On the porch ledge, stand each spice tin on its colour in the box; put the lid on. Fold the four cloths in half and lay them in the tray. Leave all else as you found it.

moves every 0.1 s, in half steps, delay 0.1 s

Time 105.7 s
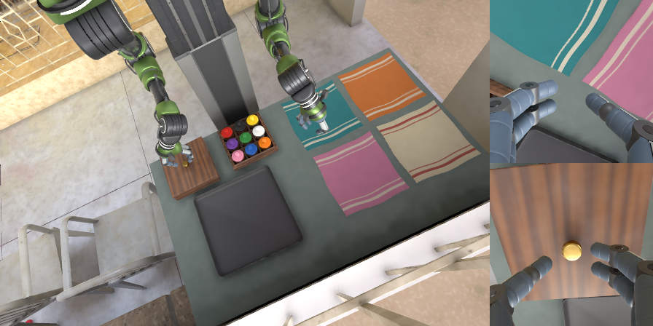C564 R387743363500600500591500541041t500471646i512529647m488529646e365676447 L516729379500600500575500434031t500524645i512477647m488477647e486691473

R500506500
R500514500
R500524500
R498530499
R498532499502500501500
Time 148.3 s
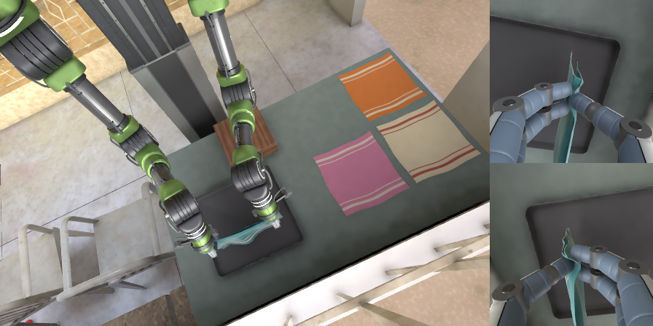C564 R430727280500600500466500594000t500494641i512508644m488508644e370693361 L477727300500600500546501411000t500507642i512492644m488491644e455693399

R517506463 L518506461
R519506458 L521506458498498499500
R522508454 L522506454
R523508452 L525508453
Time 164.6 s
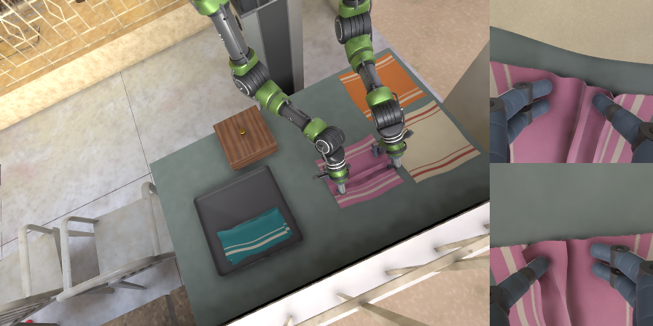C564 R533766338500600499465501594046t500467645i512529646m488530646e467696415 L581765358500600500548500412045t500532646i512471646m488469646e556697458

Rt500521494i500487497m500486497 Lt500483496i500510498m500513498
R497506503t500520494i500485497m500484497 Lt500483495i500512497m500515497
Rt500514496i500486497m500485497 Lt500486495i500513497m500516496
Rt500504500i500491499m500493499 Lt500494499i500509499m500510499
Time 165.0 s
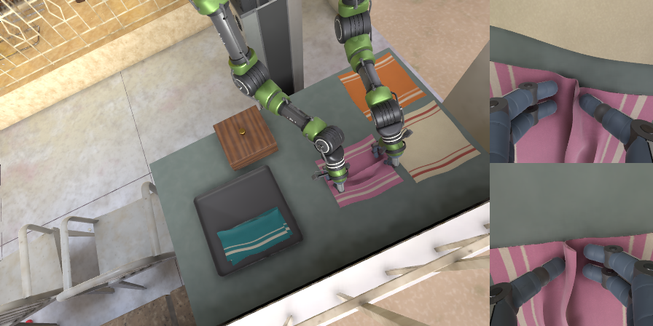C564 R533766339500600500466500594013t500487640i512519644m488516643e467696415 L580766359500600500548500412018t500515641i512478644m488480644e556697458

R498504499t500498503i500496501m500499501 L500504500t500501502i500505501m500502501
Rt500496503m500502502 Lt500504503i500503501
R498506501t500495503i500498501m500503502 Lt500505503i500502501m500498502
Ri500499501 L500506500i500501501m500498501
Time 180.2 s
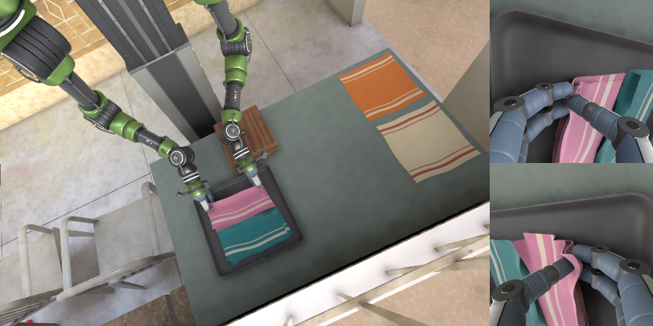C564 R414762319517591462469542585000t500495641i512509645m488508644e326695397 L461762339518591462543458420000t500504641i512493644m488492645e453694457

L499498502
hold
Rt500509496i500490496m500491496 Lt500491496i500509496m500509496
Rt500499500i500499499m500499499 Lt500502500i500500499m500500499
Rt500487503i500508501m500509501 Lt500514503i500490501m500490501
Rt500483504i500512502m500513502 Lt500518504i500486502m500487502
Rt500484504m500512502 Lt500516504i500487502m500488502
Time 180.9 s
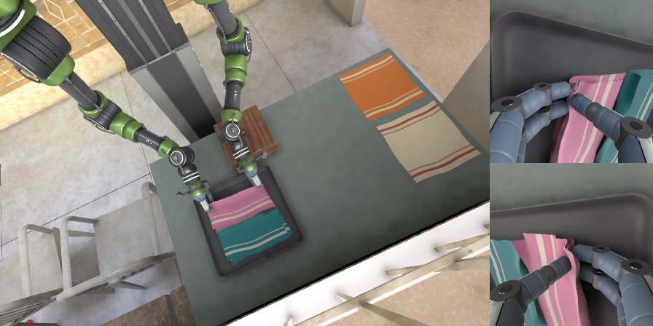C564 R413762319517591462469542585007t500488643i512512645m488512645e326695397 L461761339518591462543458420006t500511643i512488645m488488645e453694457

Rt500492502 Lt500508502i500493502
hold
Rm500501500 Lm500499500
hold
R499498504502500501500 L498498501502500501500
R497496503504500501500 L497496503506500502500
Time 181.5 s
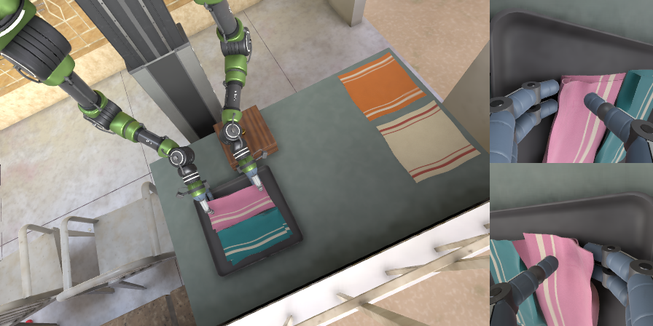C564 R413762319517591462469542585027t500477646i512521647m488521646e326695397 L461761339518591462543458420027t500522646i512478647m488479647e453694457

R496494505508500502500 L496492505507500504500
R496490505511500503500 L498490506511500505500
R496488507513500506500 L498488508513500506500
R497486510517500507500 L497488510515500507500
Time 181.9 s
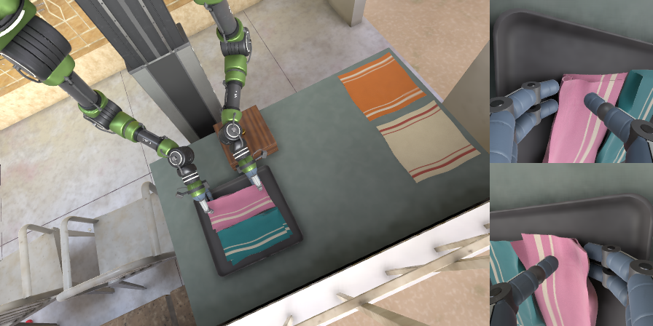C564 R413761320516592465469539587027t500477646i512521647m488521646e326695397 L461761340516592465544461419027t500522646i512478647m488479647e453694457

R497486511519500508500 L495486511517500507500
R497486511519500508500 L494486513518500510500
R493488515518498510500 L494488513520500510500
R493490517518498510500 L493490517520500510500
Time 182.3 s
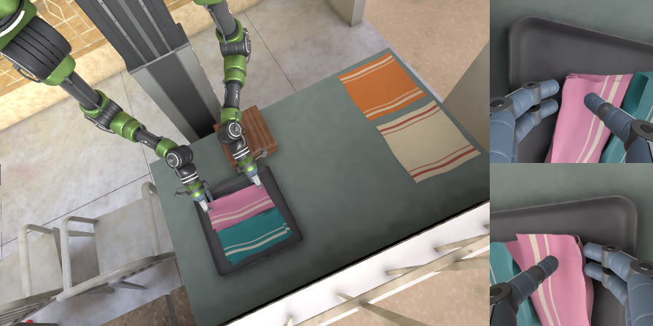C564 R412759321512596473468529590027t500477646i512521647m488521646e328695397 L460759341512595473546470416027t500522646i512478647m488479647e452694456

R492492521520500510500 L490492518521500508500
R492494521521500508500 L490494520519500508500
R490494520521500508500 L490494520519500508500
R490494520519500508500 L492494521518500510500
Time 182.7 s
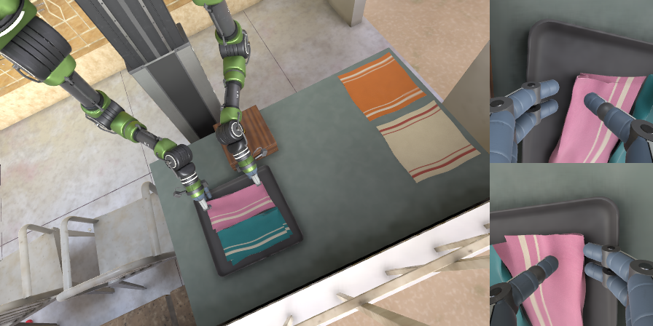C564 R411758324508598483466518592027t500477646i512521647m488521646e329696397 L459758344508598483547482414027t500522646i512478647m488479647e451695454

R490490518519500508500 L492490521518500510500
R493480517515500507500 L493482517517500507500
R497468511511500505500 L495468511513500506500
R498458508507500504500t500495500i500505500m500505500 L496456505t500505500i500495500m500495500
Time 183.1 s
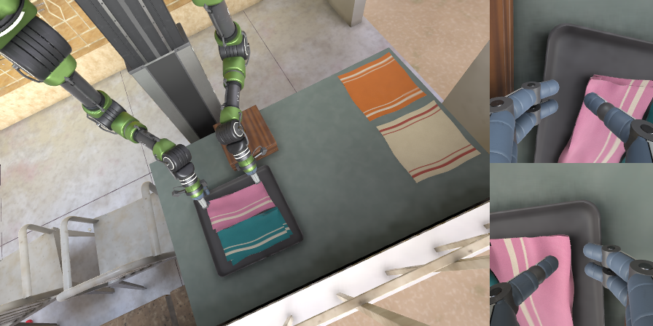C564 R410757327504600493466507594027t500477646i512521647m488521646e331696396 L457757348503600493547493412027t500522646i512478647m488479647e451695453

R499450504505500504500 L497450503505500504500
R498448501505500504500t500493500i500508500m500508500 L499448502504500501500t500507500i500493500m500493500
R500448500t500492500i500508500m500508500 L500448500506500502500t500508500i500492500m500492500
R500452500504500501500i500507500m500507500 L500452500
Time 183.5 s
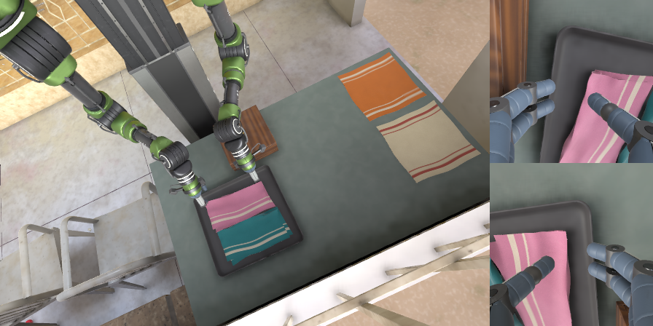C564 R409750328501600497465503594037t500472646i512526647m488526646e332696396 L457749348501600497548497412037t500527646i512474647m488474647e450695452

R500458500504500501500t500491500i500510500m500509500 L500458500504500501500t500510500i500490500m500490500
R498466501t500494500i500506500m500506500 L499466502t500506500i500494500m500494500
R499474502t500489500i500511500m500511500 L499474502502500501500t500511500i500489500m500489500
R499482502502500501500 L499482502
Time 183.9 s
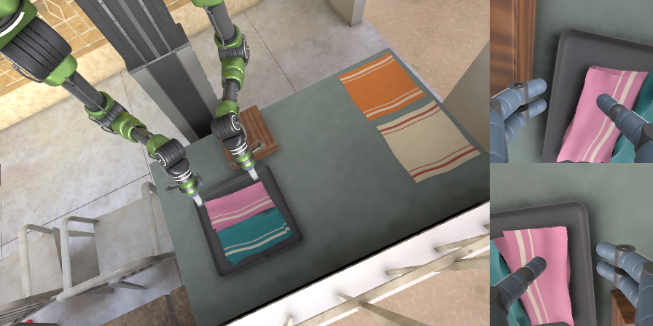C564 R409743328501600499466501594056t500463646i512536647m488536646e333696395 L457743348500600499548499412056t500537646i512464647m488464647e450696450

L499490502m500493500
hold
hold
hold
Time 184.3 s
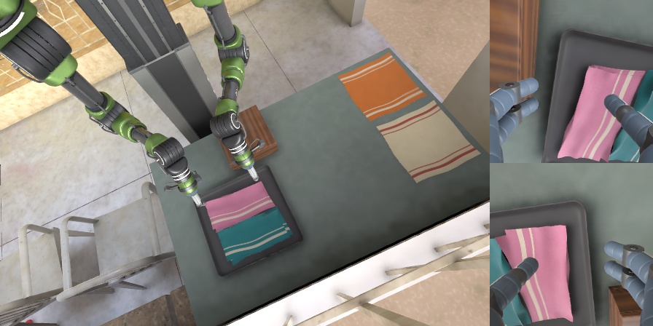C564 R409741328501600500466500594072t500455646i512544647m488544646e334697395 L457740348500600500548500412072t500545646i512457647m488456647e450696450

B500501500
B500503500
B499508500
B499515500
B498522500
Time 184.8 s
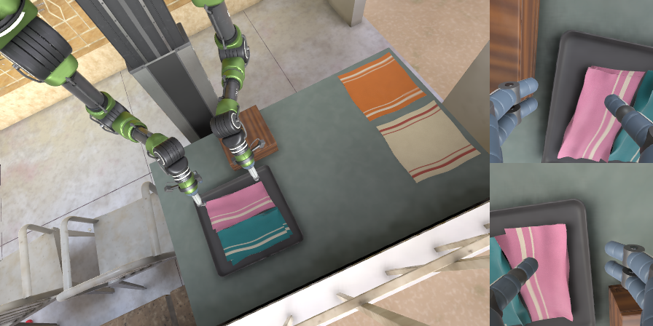C564 R410741328501600500466500594072t500455646i512544647m488544646e335697395 L458740349500600500548500412072t500545646i512456647m488456647e451696450

B498528500
B497533501
B497539501
B497544501
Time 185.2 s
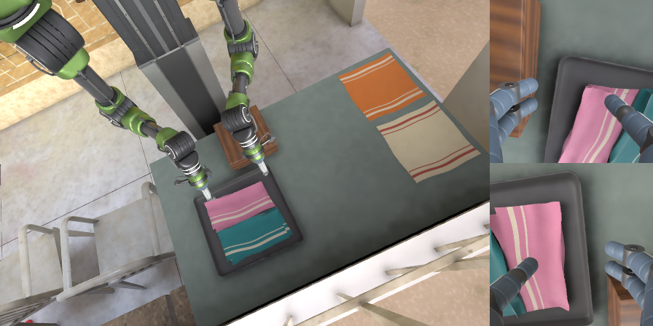C564 R420741334501600500465500594072t500455646i512544647m488544646e344697400 L468740354500600500548500412072t500545646i512456647m488456647e461696455

B497549500
B496553500
B496558500
B495562501
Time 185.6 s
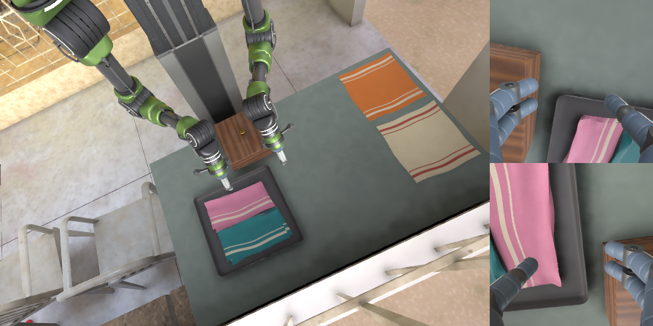C564 R437741343501600500465500594072t500455646i512544647m488544646e362697410 L485740363500600500548500412072t500545646i512456647m488456647e478696464

B495565501
B495568501
B495571501
B495573501
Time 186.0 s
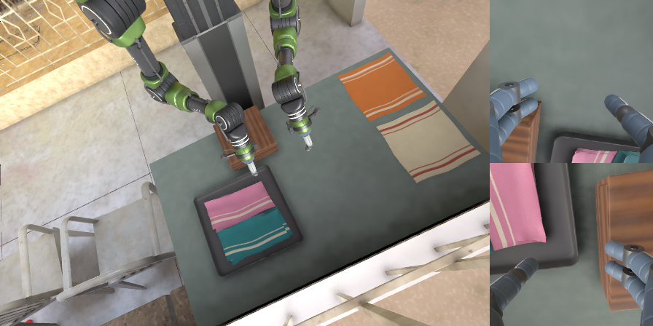C564 R461741356501600500465500594072t500455646i512544647m488544646e385697422 L509740376500600500548500412072t500545646i512456647m488456647e502696477

B494574500
B494575500
B494575501
B495575501
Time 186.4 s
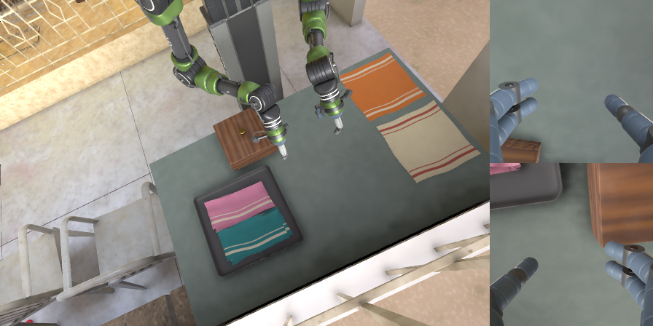C564 R488741370500600500465500594072t500455646i512544647m488544646e412697436 L536740391500600500548500412072t500545646i512456647m488456647e528696492

B495574501
B495573501
B494572501
B495570500
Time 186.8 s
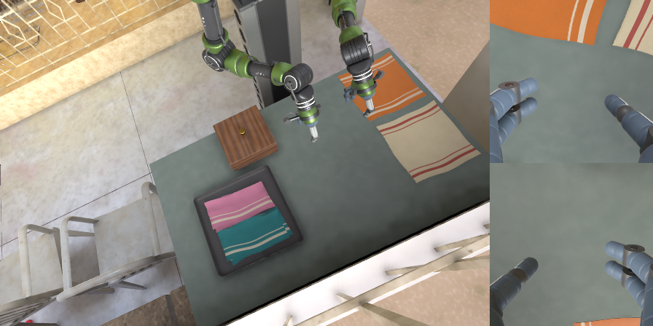C564 R516741385500600500465500594072t500455646i512544647m488544646e440697451 L563740405500600500548500412072t500545646i512456647m488456647e556696507

L498498501 B495567500
B495563501
B495559501
B496555501
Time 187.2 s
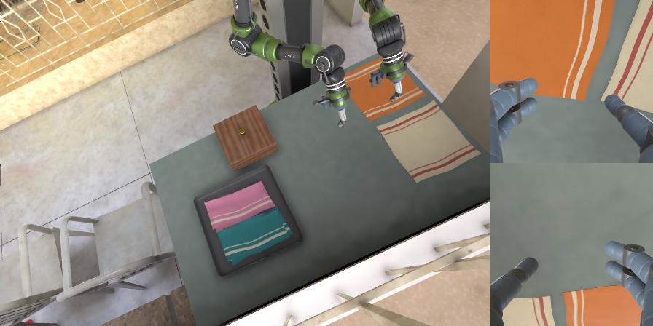C564 R541740398500600500465500594072t500455646i512544647m488544646e464697464 L588740419500600500548500412072t500545646i512456647m488456647e580696520

B497551500
B497546500
B497541500
B497535501
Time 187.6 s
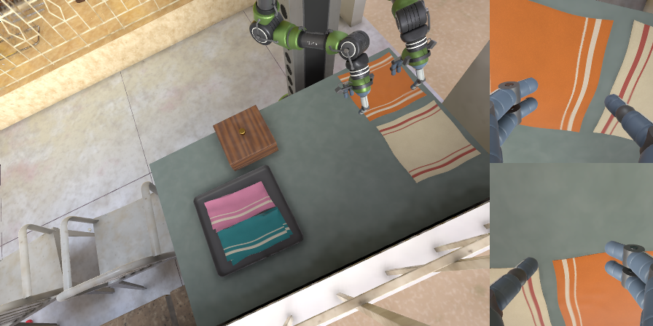C564 R560740409500600500465500593072t500455646i512544647m488544646e483697474 L607740429500600500548500413072t500545646i512456647m488456647e599696530

B498530501
B498523500
B499517500
B499511500
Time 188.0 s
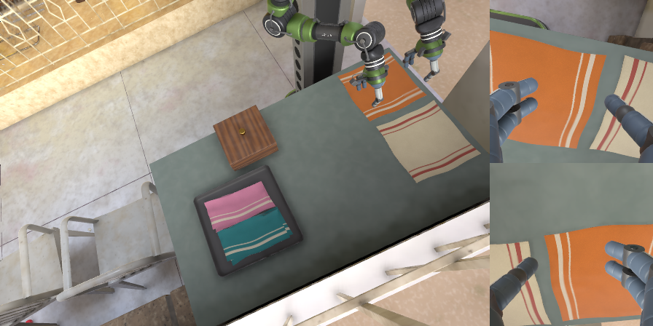C564 R571740415500600500464500593072t500455646i512544647m488544646e495697480 L619740436500600499549500413072t500545646i512456647m488456647e610696536

hold
hold
hold
R494504505t500502500i500499500m500498500 L494504505t500498500i500501500m500501500
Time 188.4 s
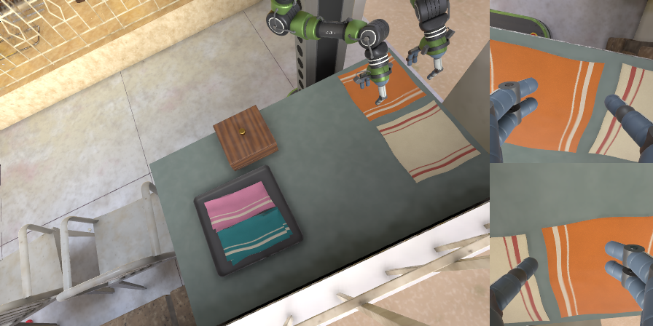C564 R574741416500600500464500593072t500455646i512544647m488544646e497697482 L621740437500600500549500413072t500545646i512456647m488456647e613696538

R494510513t500509499i500493499m500493500 L494510513t500491499i500506499m500507499
R493520525t500503500i500498500m500497500 L493520523t500497500i500502500m500503500
R488526534t500512498i500491499m500490499 L491528531t500488499i500509499m500510500
R484534541t500498500i500501500m500501500 L487534538t500502500i500499500m500499500
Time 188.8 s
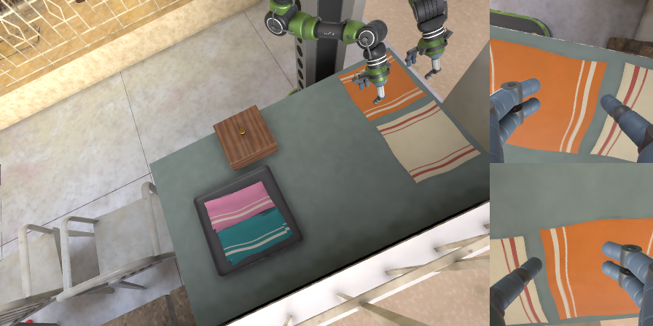C564 R573742417501600500464500593063t500460645i512540646m488540646e496696482 L620742438500600500549500413063t500540645i512460647m488460646e613696539

R480538546 L484538541m500498500
R479540548t500494501 L481540542500502500500
R479542548 L481542542t500503500
R481542549 L482542545
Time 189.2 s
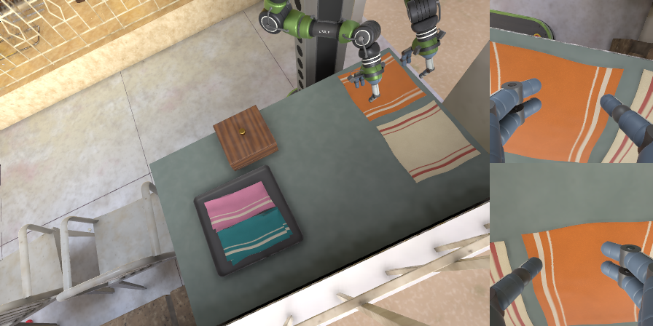C564 R570748424501600500464500593064t500459645i512540646m488540646e490695484 L618747444500600500548500413064t500541645i512460647m488460647e614694545

R482542547 L483542543
R482542545500502500500 L485544542
R484544539 L485546535
R486546531 L490546526
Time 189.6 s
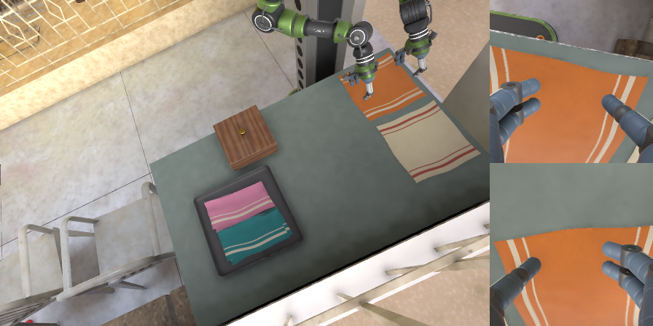C564 R568754431501600500465500593065t500458646i512541646m488540646e483693485 L615754450500600500548500412066t500542645i512459647m488459647e617692551

R491546522 L492546519
R494542513 L495540509
R498534506 L498532506
L499520502
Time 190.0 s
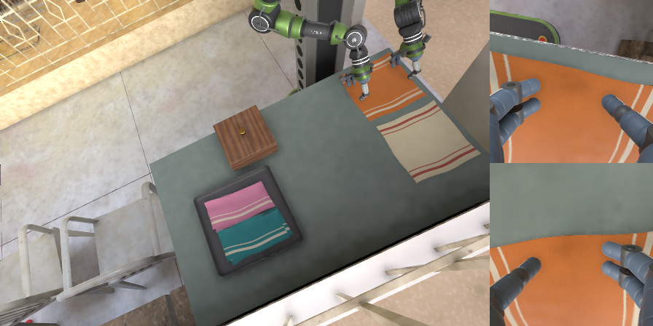C564 R566761435500600500465500594065t500458646i512541646m488540646e481692484 L614762454500600500548500412066t500542645i512459647m488459647e618691553

R500510500
hold
hold
hold
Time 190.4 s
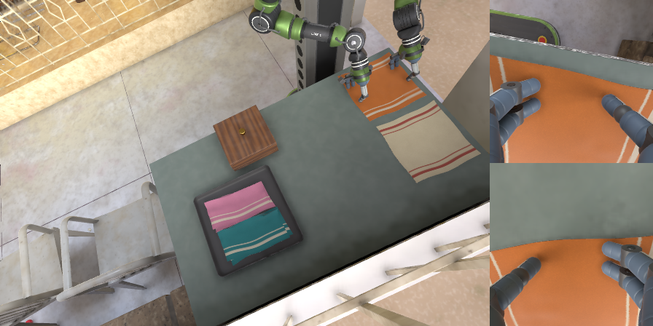C564 R566764436500600500465500594065t500458646i512541646m488540646e481692484 L614764454500600500548500412066t500542645i512459647m488459647e618691553

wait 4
R502498501
hold
hold
R500500500
hold
hold
R500506500 L500504500
R500510500 L500510500
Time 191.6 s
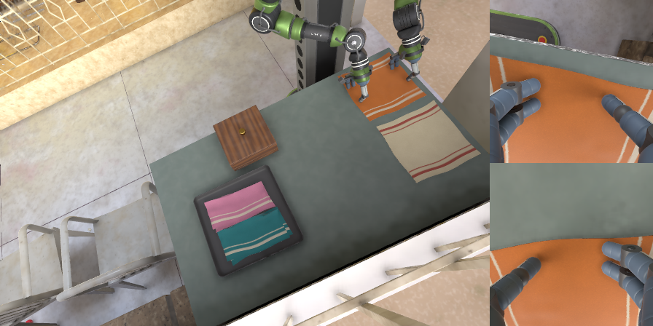C564 R566764436500600500465500594065t500458646i512541646m488540646e481692484 L614764454500600500548500412066t500542645i512459647m488459647e618691553

R500514500 L500514500
R500512500 L499512502
R500510500 L499510502
hold
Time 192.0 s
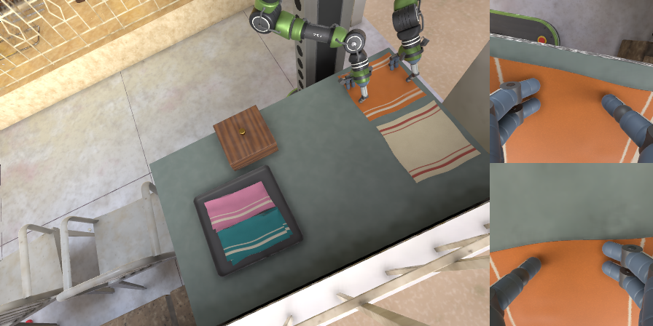C564 R566765435500600500465500594066t500458646i512541646m488541646e481692484 L614765454500600500548500412066t500542645i512459646m488459646e618691553

L502508501500500500500
R500506500m500501501 L502506501
hold
Ri500500501m500500501
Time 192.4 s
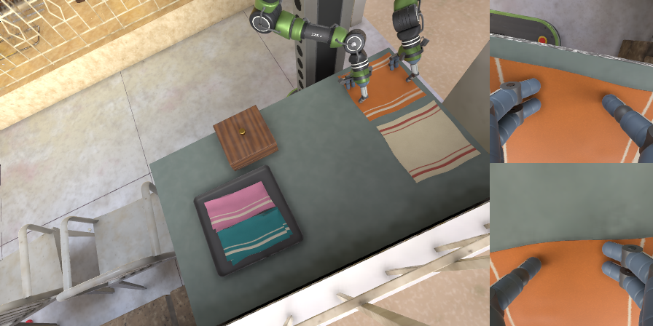C564 R566765435500600500465500594065t500458645i512541646m488541646e482692484 L614765454500600500548500412066t500542645i512459646m488459646e618691553

Rt500508499i500494500m500494500 Lt500491500i500507500m500507500
R499504502t500515498i500488499m500488499 L499504502t500483498i500513499m500513499
Rt500521496i500483498m500483498 Lt500477496i500518498m500518498
Rt500516497i500483498m500483498 Lt500479495i500519497m500518497
R501506498i500488499 Lt500489497i500516498m500512498
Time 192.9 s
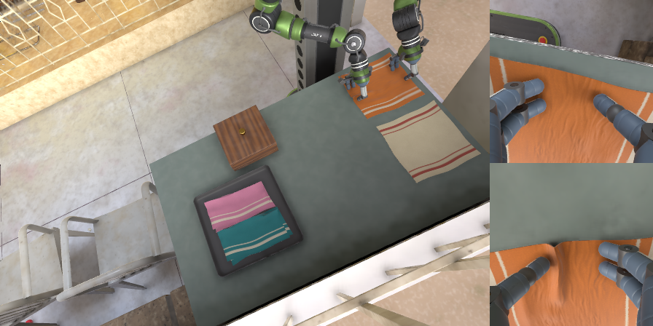C564 R566766436500600501465500594045t500472644i512534646m488534646e482692484 L614766455500600500548500412045t500528644i512464646m488468646e618691553

Rt500502501m500492500 Lt500516504i500492502m500489502
R500500500500500500500t500499502i500497501m500495501 L500500500500500500500i500485503
Ri500496501 Li500483503
Rt500501501m500495500 Lt500510501i500485502m500490501
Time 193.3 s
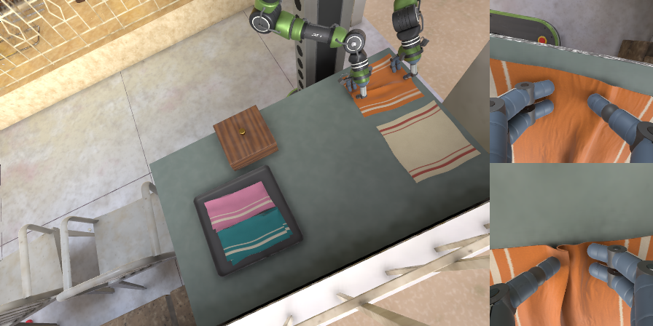C564 R566766436500600500465500594029t500479643i512524645m488526645e481692484 L614766454500600500548500412040t500528645i512472645m488471646e618691553

R501502498t500502500i500495500m500494499 Lt500506500i500487501m500493501
Rt500503499m500494499 Lt500504500i500488501m500494501
Rt500502500 Lt500504500i500488501
Rt500500501m500499500 Lm500495500
